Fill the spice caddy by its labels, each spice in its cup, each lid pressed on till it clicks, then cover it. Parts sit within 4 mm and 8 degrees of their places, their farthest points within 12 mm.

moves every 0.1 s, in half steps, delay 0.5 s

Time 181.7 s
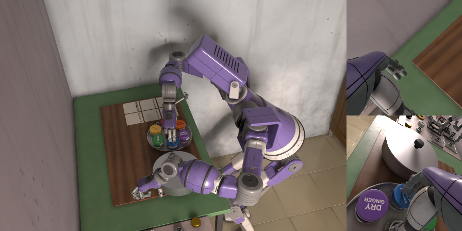C542 R489829588500599514493514401070t515504624i524588625m506588625r490540566e497784678 L465819488500600500600500501079t515501625i524407626m506406626r490460566e559777460

R500484492t500511500i500493500m500495500r500500497
R502468483506500501500t500515500i499491500m500493500
R503454460500500500500t500499500i500502500m500500501r500500501e473472461
R504452436496500501500m500503500e465472444
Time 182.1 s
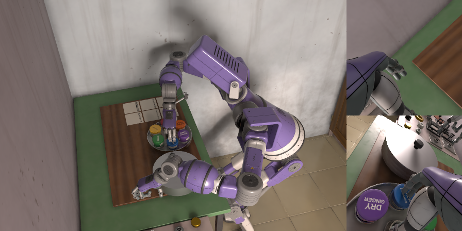C542 R489829588501599515493515401069t515504624i524588625m506588625r490540566e497784678 L465819488500600500600500501079t515501625i524407626m506406626r490460566e559777460

R506458415492500502500m500503500e462478429
R506468400490500500500e463480416
R507484394490500500500
R507494394488500501500
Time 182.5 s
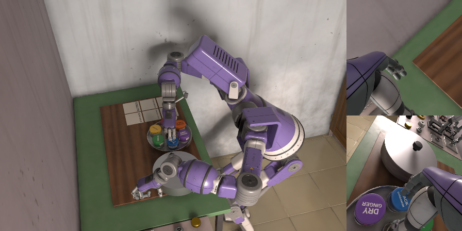C542 R489823584501598517493517402052t515515625i523581625m506583625r490540564e493780673 L465819488500600500600500501079t515501625i524407626m506406626r490460566e559777460

R507498394488500501500
R507500394488500503500
R508506406490500502500
R507510421490500500500e495506440
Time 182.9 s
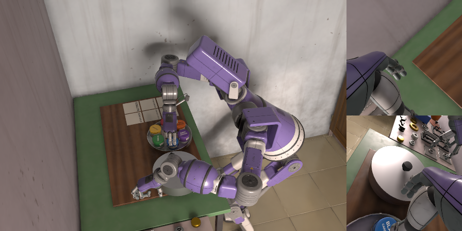C542 R491816563501599512493512401063t515508625i524586625m506586625r490540566e485776655 L465819488500600500600500501079t515501625i524407626m506406626r490460566e559777460

R504512444492500502500
R502510463494500501500
R500506482
hold
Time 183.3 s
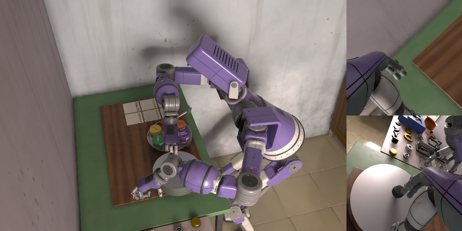C542 R492816539500600504493504400063t515508625i524586625m506586625r490540566e481778636 L465819487500600500600500501079t515501625i524407626m506406626r490460566e559777460

hold
hold
R502514500t500506500i500495500m500494500
R504526501t500511500i500489500m500489500
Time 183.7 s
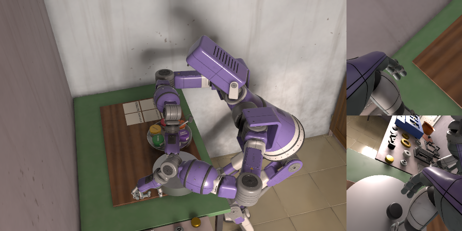C542 R493818532500600500493500400063t515508625i524586625m506586625r490540566e481779629 L465819488500600500600500501079t515501625i524407626m506406626r490460566e559777460

R504534501t500512500i500488500m500488500
R502532502t500511500i500488500m500488500
R502522500t500510500i500488500m500488500
R500512500t500510500i500488500m500489500
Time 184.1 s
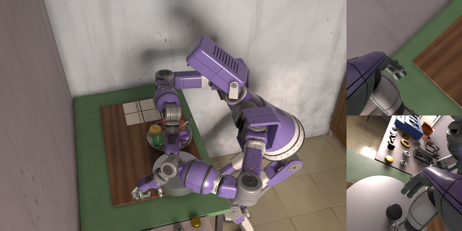C542 R493819532500600500493500400060t515509625i524585625m506584625r490540566e481779629 L465819488500600500600500501079t515501625i524407626m506406626r490460566e559777460

Rt500504500i500494500m500494500
Rt501508498i499497499m500497498
Rt502525492i498491496m499490495r500500498
Rt504538484i497483493m499484492r500500497
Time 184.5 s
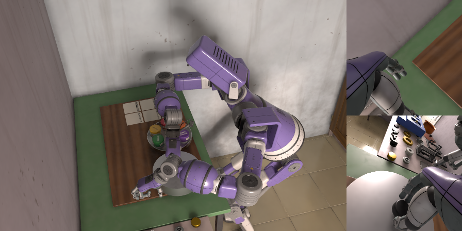C542 R494825532500600500493500400030t515523625i524569626m506568626r490540566e481783630 L465819488500600500600500501079t515501625i524407626m506406626r490460566e559777460

R500502500t504540482i497481492m499482491
Rt504540483i497479493m499480491r500500497
R500500500r500500497
R500488500
R498472502t505539482r500501497
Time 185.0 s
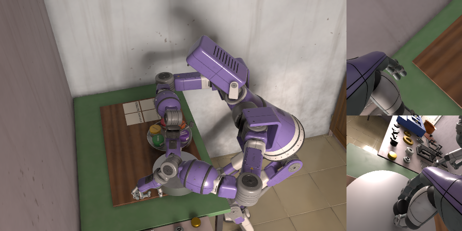C542 R494825532500600500493500400026t515525625i524566625m506566625r490540565e481783630 L465819488500600500600500501079t515501625i524407626m506406626r490460566e559777460

R499450506
R498430517
R494420536i497479492r500501498e502454534
R491424559e504458556
